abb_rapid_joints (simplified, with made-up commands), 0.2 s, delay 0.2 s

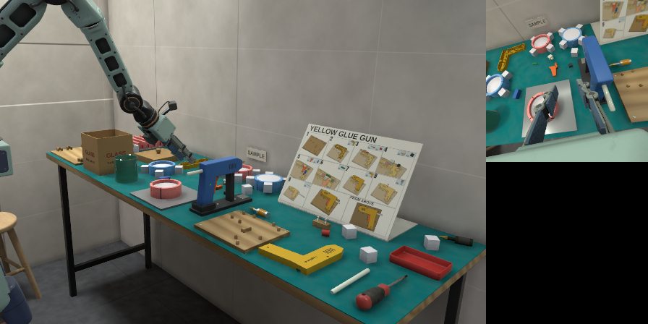R joints 51 43 35 121 -6 -16 150, 602 -139 173, 69 5 -72, 7 -100 0, 47. Torso joints 442. Base. Camera -171 -1268 520, 65 71 -26, 74 -67 2
MoveAbsJ [51.4,42.8,34.6,120.8,-6.2,-15.8,149.9], v10, fine, tool0;
g_MoveTo 46.5;
Set_torso [442.4];
Set_base [0.0,0.0,0.0];

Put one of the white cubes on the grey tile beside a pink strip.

MoveAbsJ [70.1,52.4,53.7,106.3,-21.1,9.4,141.2], v400, fine, tool0;
g_MoveTo 78.2;
Set_base [0.0,-0.1,0.0];
